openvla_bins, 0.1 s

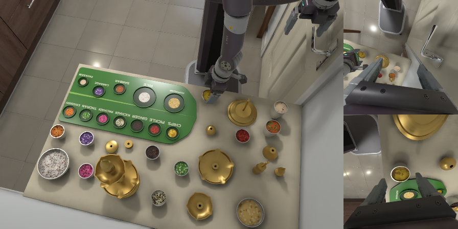R 150 -91 1064, -19 41 89, 5 91 -41, 78. L 434 -278 866, 1 40 92, 100 8 -5, 94. Base. Camera 1007, -1 -40 -92

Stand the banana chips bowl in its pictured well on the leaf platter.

128 131 134 128 129 130 212 128 128 128 128 128 128 255 128 128 128
